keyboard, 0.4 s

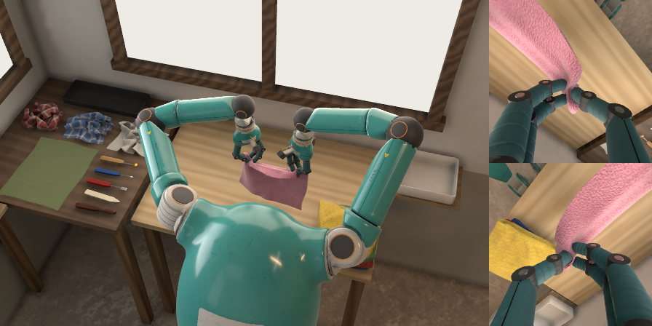R 140 1392 1196, -4 100 6, -52 -7 85, 0, tips 0 -7 143, 12 10 145, -12 9 145. L -15 1391 1245, 6 100 3, -92 7 -39, 2, tips 0 9 143, 12 -13 145, -12 -9 145. Base. Camera 2407, -2 75 66, 100 2 0

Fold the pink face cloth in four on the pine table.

L> x2
